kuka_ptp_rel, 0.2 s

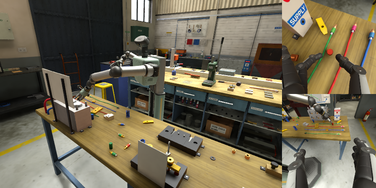R joints 102 143 -73 127 -68 54 148, 256 -460 303, 66 58 -48, 65 -76 -2, 126, tips 0 -75 145, 23 74 147, 0 74 147, -23 74 147. L joints 93 6 -112 69 -38 -9 -154, 728 -91 67, 51 -35 -79, -61 -79 -5, 35, tips 0 27 145, 23 -103 129, 0 -25 147, -23 -103 129. Torso joints 717. Base. Camera 699 1410 655, -37 -86 -35, -92 39 2

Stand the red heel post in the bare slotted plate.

L: PTP_REL {A1 -0.12, A2 -0.08, A3 -0.07, A4 -0.22, A5 0.11, A6 0.05, A7 -0.10}
L: GRIP(35.7)
